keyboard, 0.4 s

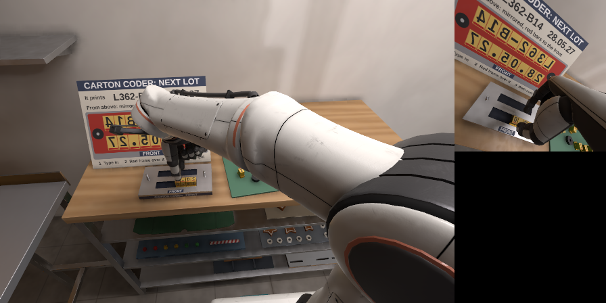R -138 510 470, 1 99 -12, 9 12 99, 17, tips 29 33 177, 30 81 178, 9 62 105, -14 57 94, -31 56 87. Base. Camera 593, 0 68 73, 100 0 0

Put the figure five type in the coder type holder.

> d29 r7 w8 e16
